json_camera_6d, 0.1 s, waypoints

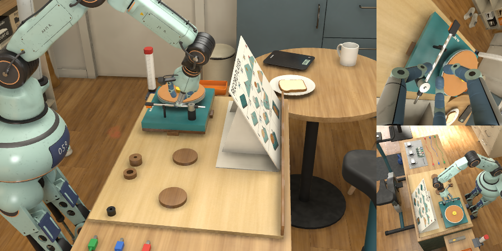R -34 -92 1547, -28 52 81, 14 -81 57, 23, tips 0 -24 147, 14 9 146, -15 10 146. Base. Camera 869, -5 -85 -53
{"arm": {"position": [-0.034, -0.092, 1.547], "rotation": [-0.950, -0.273, -0.151, 0.142, -0.808, 0.572], "gripper": 0.023, "thumb": [0.000, -0.024, 0.147], "index": [0.014, 0.009, 0.146], "middle": [-0.015, 0.010, 0.146]}, "base": [0.000, 0.000, 0.000]}

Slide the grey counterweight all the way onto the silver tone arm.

{"arm": {"position": [-0.072, -0.054, 1.475], "rotation": [-0.846, -0.533, 0.018, 0.503, -0.786, 0.358], "gripper": 0.035, "thumb": [0.000, -0.027, 0.147], "index": [0.023, 0.013, 0.146], "middle": [-0.023, 0.013, 0.146]}, "base": [0.000, 0.000, 0.000]}
